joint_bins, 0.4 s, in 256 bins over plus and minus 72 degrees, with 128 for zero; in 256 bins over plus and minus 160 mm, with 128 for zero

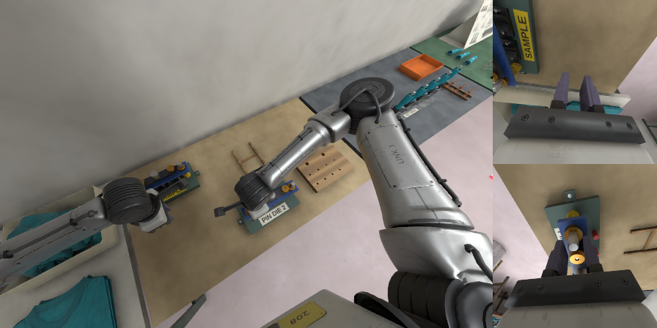R joints 90 30 -114 133 73 -73 9, 327 -94 143, 0 0 -100, 99 11 0, 28. L joints 81 45 -91 126 80 -88 -2, 401 162 196, 0 0 -100, -99 -11 0, 21. Torso joints 375. Base. Head -24 62. Camera 218 -25 705, 42 -19 -89, -41 -91 0

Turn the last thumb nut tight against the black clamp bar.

131 139 124 131 126 131 120 77 128 129 128 128 128 128 127 58 129 128 128 128 128 128
